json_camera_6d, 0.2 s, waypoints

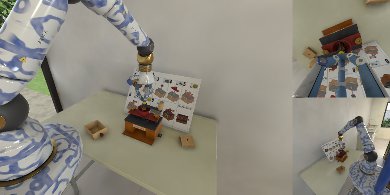R -8 6 675, -2 88 48, -24 -47 85, 0, tips 0 -6 147, 8 5 147, -7 5 148. Base. Camera 530, 3 -88 -47
{"arm": {"position": [-0.008, 0.006, 0.675], "rotation": [-0.971, 0.097, -0.218, -0.237, -0.472, 0.849], "gripper": 0.000, "thumb": [0.000, -0.006, 0.147], "index": [0.008, 0.005, 0.147], "middle": [-0.007, 0.005, 0.148]}, "base": [0.000, 0.000, 0.000]}

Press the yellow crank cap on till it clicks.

{"arm": {"position": [-0.008, 0.006, 0.676], "rotation": [-0.971, 0.087, -0.224, -0.238, -0.468, 0.851], "gripper": 0.000, "thumb": [0.000, 0.002, 0.144], "index": [0.000, -0.001, 0.143], "middle": [0.003, -0.002, 0.142]}, "base": [0.000, 0.000, 0.000]}
